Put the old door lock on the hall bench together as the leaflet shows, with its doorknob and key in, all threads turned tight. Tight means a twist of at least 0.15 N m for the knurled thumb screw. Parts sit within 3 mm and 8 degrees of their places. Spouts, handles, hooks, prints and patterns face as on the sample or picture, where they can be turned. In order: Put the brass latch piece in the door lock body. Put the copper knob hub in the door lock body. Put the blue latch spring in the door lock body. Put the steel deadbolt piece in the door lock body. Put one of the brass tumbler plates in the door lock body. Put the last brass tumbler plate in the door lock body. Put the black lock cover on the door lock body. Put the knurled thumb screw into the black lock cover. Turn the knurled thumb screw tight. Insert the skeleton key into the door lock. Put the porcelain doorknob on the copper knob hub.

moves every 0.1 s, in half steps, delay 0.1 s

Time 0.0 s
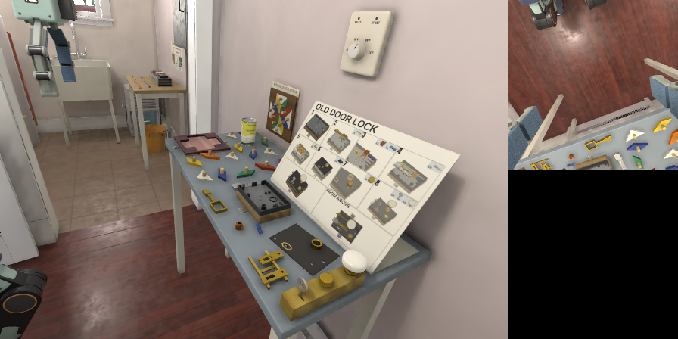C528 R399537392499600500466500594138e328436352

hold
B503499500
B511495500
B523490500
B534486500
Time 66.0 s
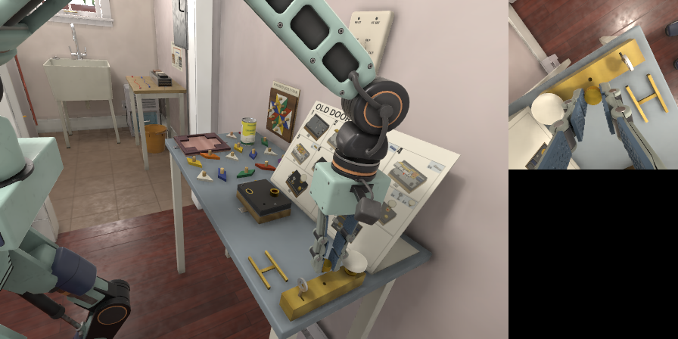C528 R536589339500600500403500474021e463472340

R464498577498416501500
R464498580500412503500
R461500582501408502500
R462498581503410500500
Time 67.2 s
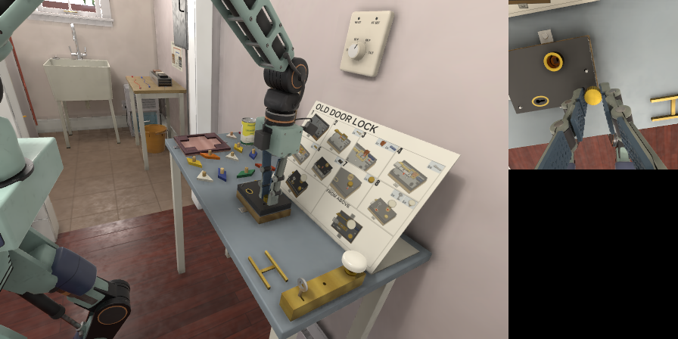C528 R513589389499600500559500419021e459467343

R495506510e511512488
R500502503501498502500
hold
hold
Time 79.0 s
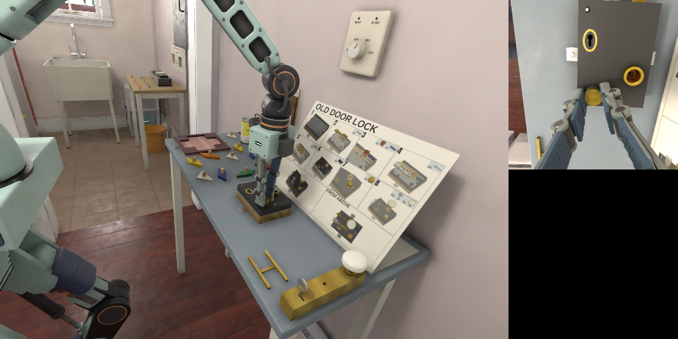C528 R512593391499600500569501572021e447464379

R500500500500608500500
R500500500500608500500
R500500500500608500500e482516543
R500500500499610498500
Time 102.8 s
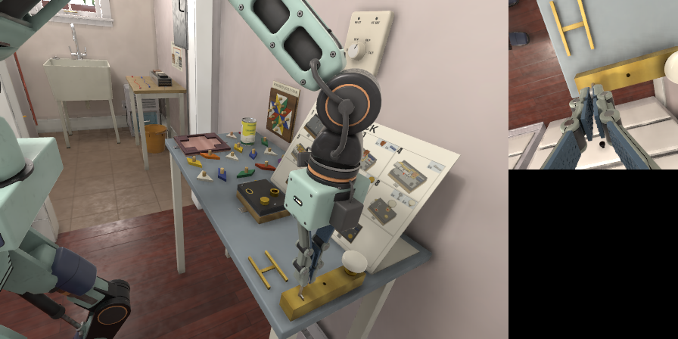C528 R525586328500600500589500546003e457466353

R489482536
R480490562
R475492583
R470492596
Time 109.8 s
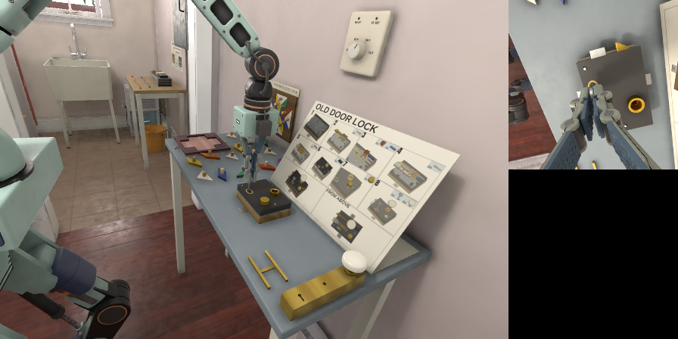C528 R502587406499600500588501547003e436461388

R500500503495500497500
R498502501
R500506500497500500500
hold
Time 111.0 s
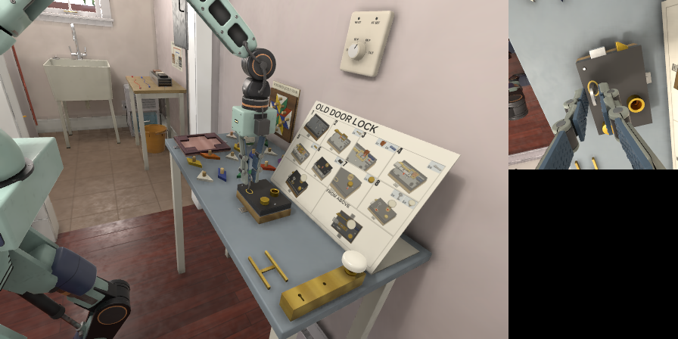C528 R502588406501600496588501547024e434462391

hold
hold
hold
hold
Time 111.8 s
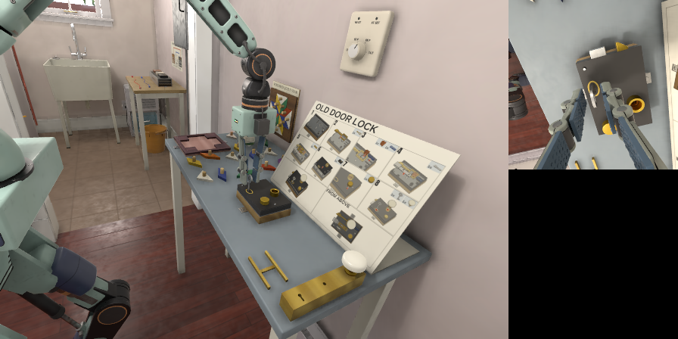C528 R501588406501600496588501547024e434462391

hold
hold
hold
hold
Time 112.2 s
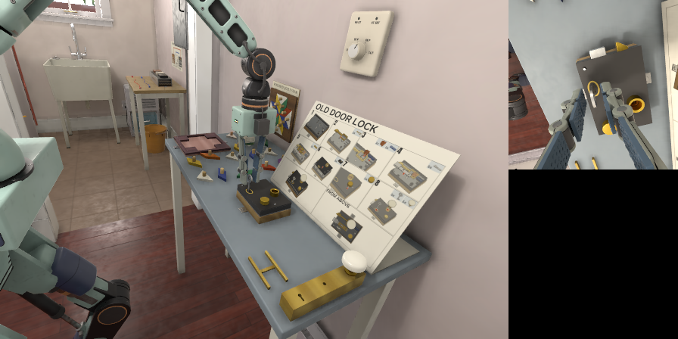C528 R501588406501600496588501547024e434462391

R500480500500500500538
R502462499
R508460488
R522470473
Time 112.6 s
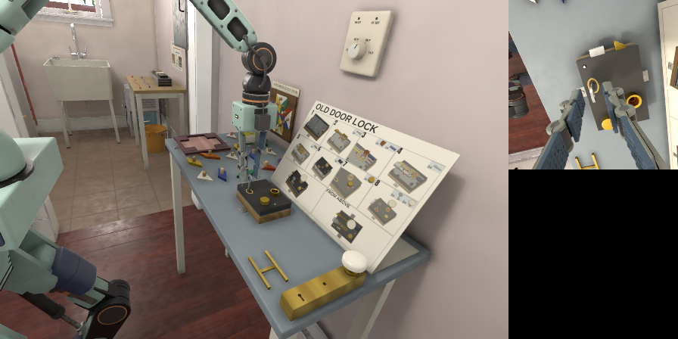C528 R502583406502600496588500547033e433460390

R539484453
R552496435501500502500
R560500423
R565502416
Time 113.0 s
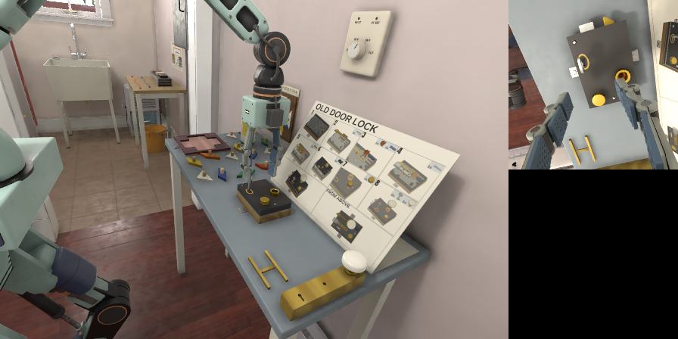C528 R508579399501600496588501547062e437460385

R566502418
R568502417
R569500415503500500500
R567500415
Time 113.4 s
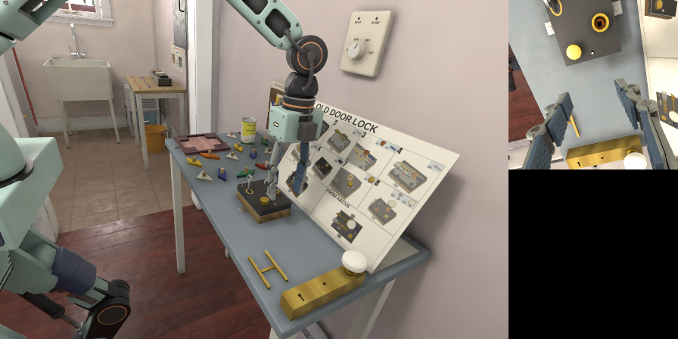C528 R524580378500600497588501547062e448464378

R566500418
R568502417
R567502415
R565502416502500499500
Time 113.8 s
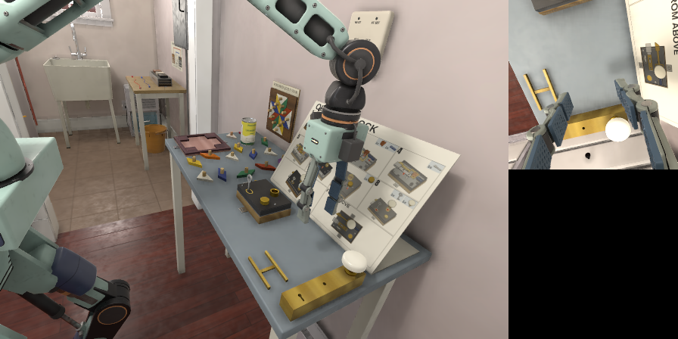C528 R539580360500600498588501547062e459472368

R560500426
R549502438
R535504458
R520506477500500500500
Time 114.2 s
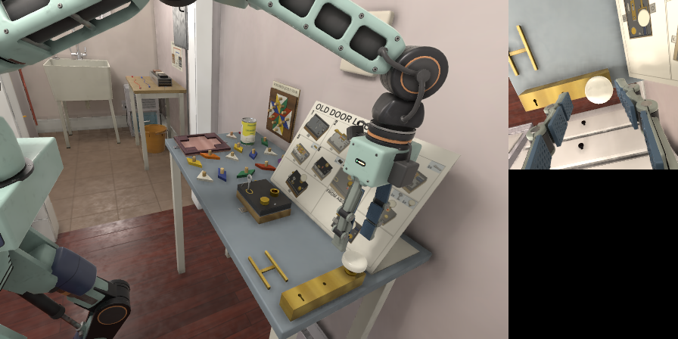C528 R551580343499600499588501547062e469483357

R509504492
R503502497
hold
hold
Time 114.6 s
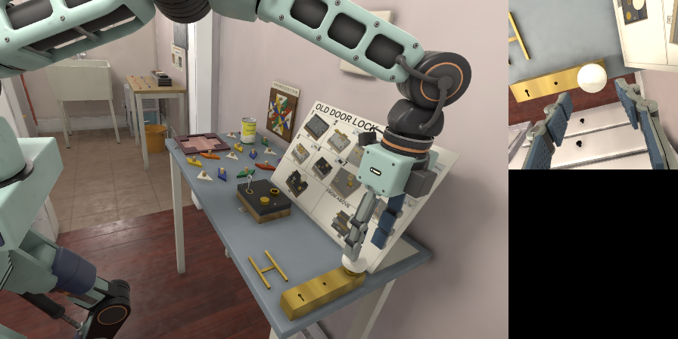C528 R554581340499600499588501547062e471487354

R497514508
R495528515502500499500
R496540514
R498542507
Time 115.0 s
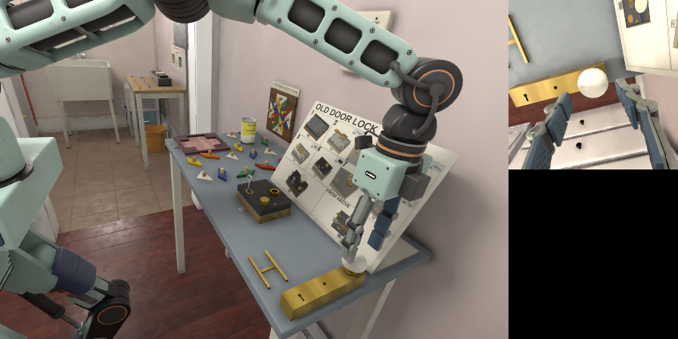C528 R554583341499600500588501547062e471487355

R500538503
R501528502
R500514500
R500504500
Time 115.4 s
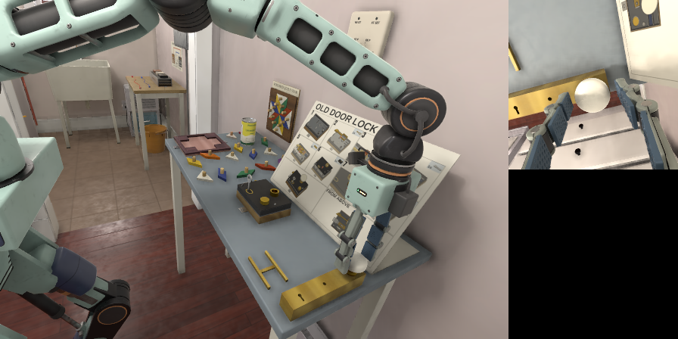C528 R553592343500600500588500547062e472490356

hold
hold
R500500500500500500460
R500500500500500500460
R500500500500500500460
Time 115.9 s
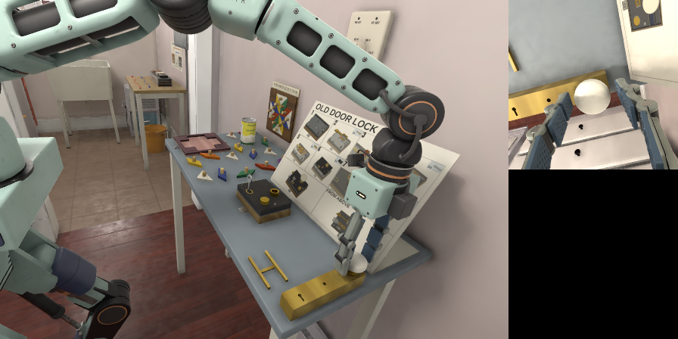C528 R553593343500600500588500547061e472490356

R500500500500500500460
R500500500500500500490
R500500500500500500490
R500500500500500500490
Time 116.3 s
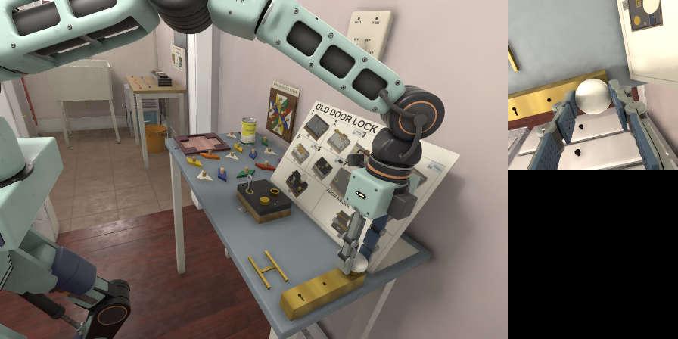C528 R553593343500600500588500547044e472490356

hold
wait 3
R500484500
R500466500
R498454501
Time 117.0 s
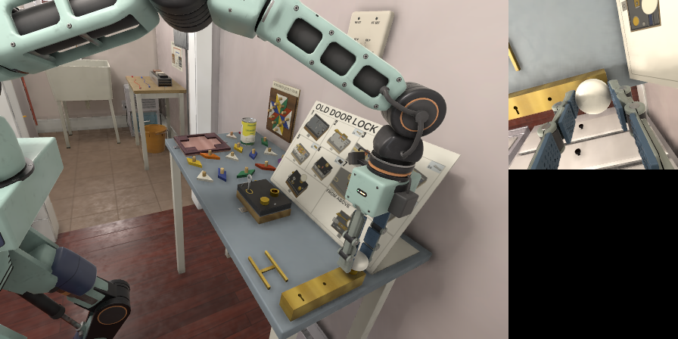C528 R553590343500600500588500547044e472490356

R498454504
R490466516
R482480531
R470490553
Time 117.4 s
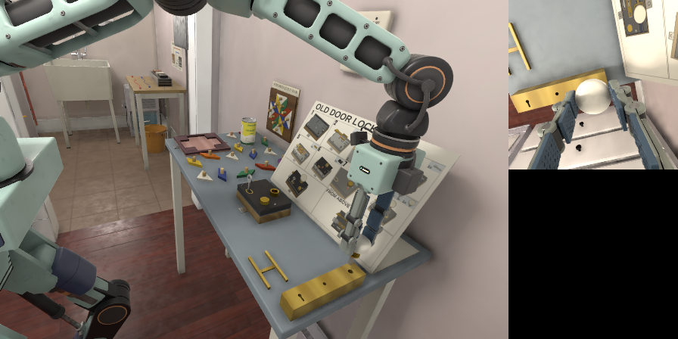C528 R552582345500600500588500547044e470485357

R458494571
R453494583
R452494588
R450494586
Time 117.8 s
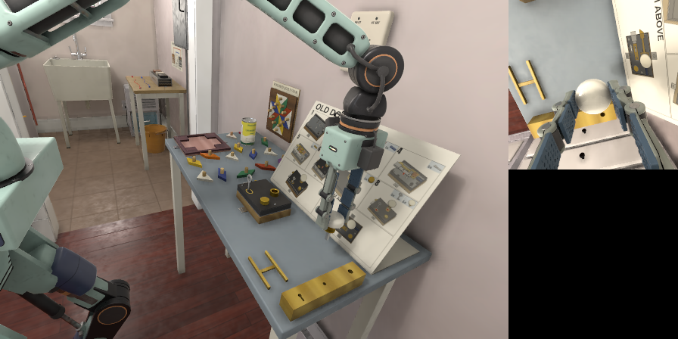C528 R543581362500600500588500547044e463477365

R450494586e461474547
R450494586e461478547
R450494589
R450494586
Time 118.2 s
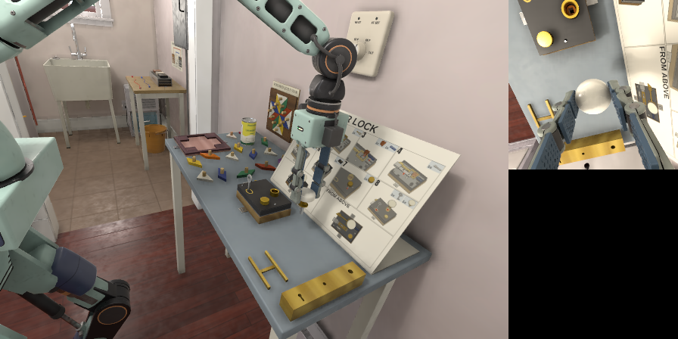C528 R532579381500600500588500547044e454470376

R452492585
R455496576
R463500564501500502500
R476504542
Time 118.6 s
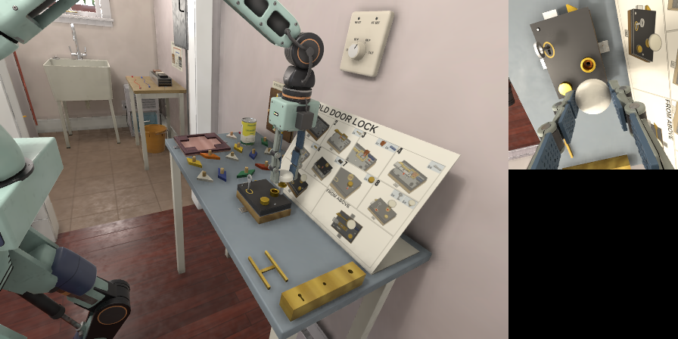C528 R523578397500600499588500547044e446467384

R487508525
R494506511
hold
hold
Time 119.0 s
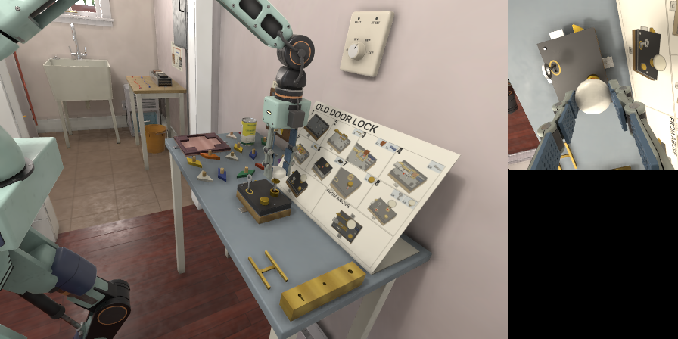C528 R519579403500600500588500547044e444467386

R502502499
R502504499
R500512500
R500518500
R500522500
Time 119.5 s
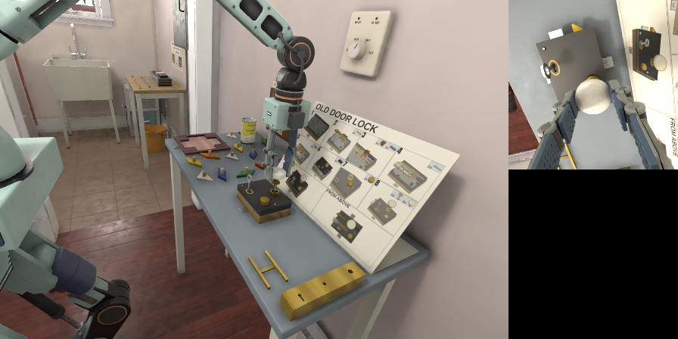C528 R519581403500600500588500547044e444467387

R500524500
R500522500
R500520500
R500510500
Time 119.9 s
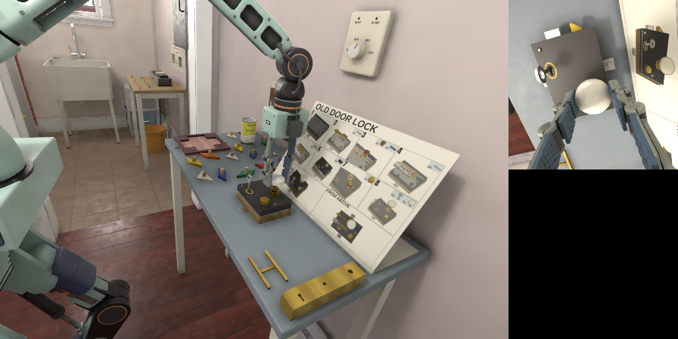C528 R519586403500600500588500547044e446469387

hold
hold
R500504500500500500519
hold
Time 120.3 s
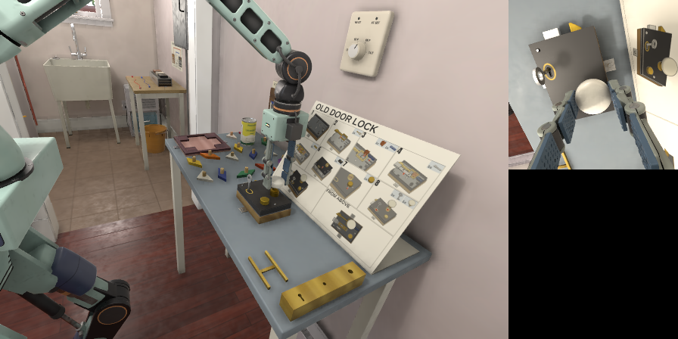C528 R519587403500600500588500547044e446470388

hold
hold
hold
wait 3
R500478500
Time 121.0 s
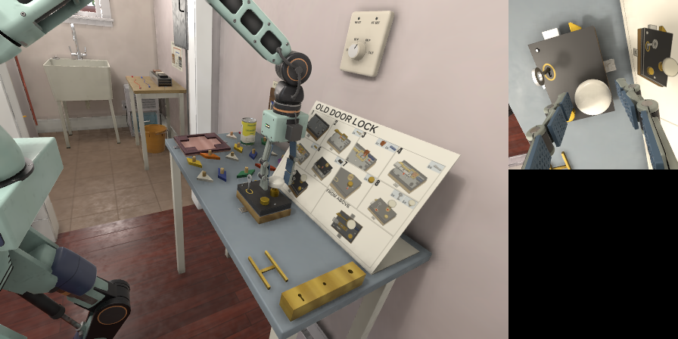C528 R519587403500600500588500547063e447470388

R500456500
R499436498
R499430498
R500438500
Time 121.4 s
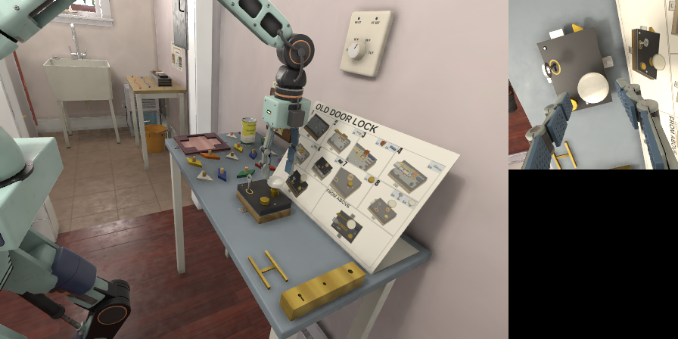C528 R519577403500600500588500547063e444466386

R498458501
R498482501
hold
hold
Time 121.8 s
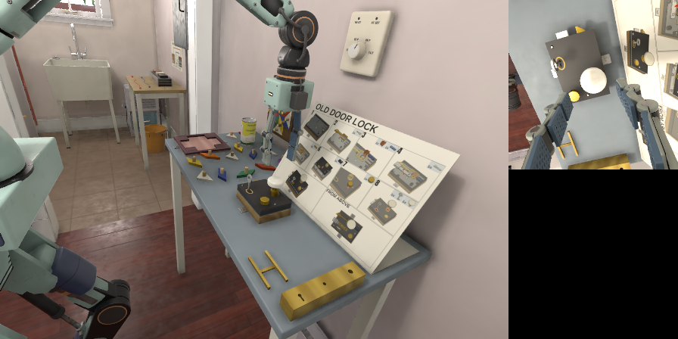C528 R519569403500600500588500547063e441463384

hold
hold
hold
hold
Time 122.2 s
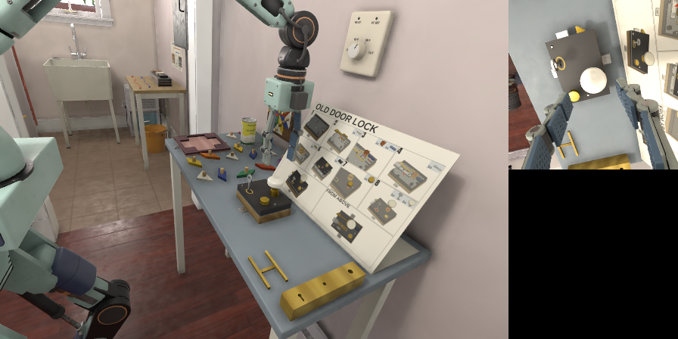C528 R519569403500600500588500547063e441463384

hold
hold
hold
hold
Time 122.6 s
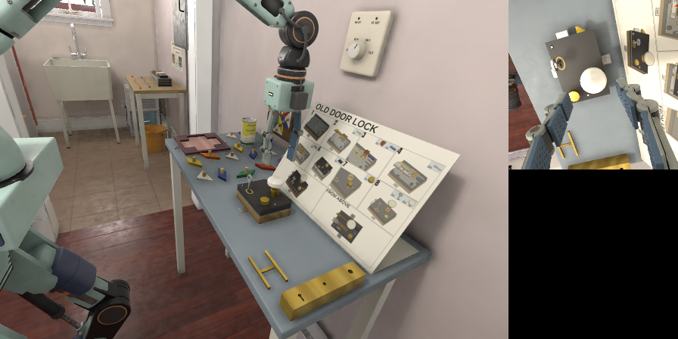C528 R519569403500600500588500547063e441463384

done
